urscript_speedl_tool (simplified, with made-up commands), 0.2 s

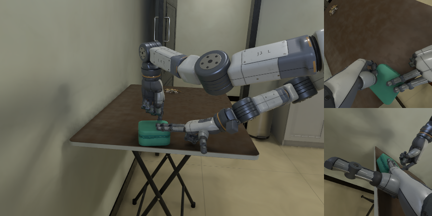R 89 364 710, -27 96 9, -90 -28 33, 96, tips 122 2 32, 26 156 77, 3 167 80, -9 32 68, -27 32 60. L -18 286 785, -12 88 -47, -21 -48 -85, 0, tips 27 -83 89, 22 -101 124, 5 -34 77, -9 -33 67, -19 -35 61. Camera 348, 1 30 96, 100 -3 0

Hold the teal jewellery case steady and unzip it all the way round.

right: speedl(in_tool([0.000, 0.000, 0.000, 0.00, 0.00, 0.00]), a=5)
right: rq_move(1)
right: set_thumb([0.000, 0.000, 0.000])
right: set_index([0.000, 0.000, 0.000])
right: set_middle([0.000, 0.000, 0.000])
right: set_ring([0.000, 0.000, 0.000])
right: set_little([0.000, 0.000, 0.000])
left: speedl(in_tool([-0.045, 0.017, 0.011, 0.03, 0.10, -0.12]), a=5)
left: rq_move(255)
left: set_thumb([0.000, 0.000, 0.000])
left: set_index([0.000, 0.000, 0.000])
left: set_middle([0.000, 0.000, 0.000])
left: set_ring([0.000, 0.000, 0.000])
left: set_little([0.000, 0.000, 0.000])
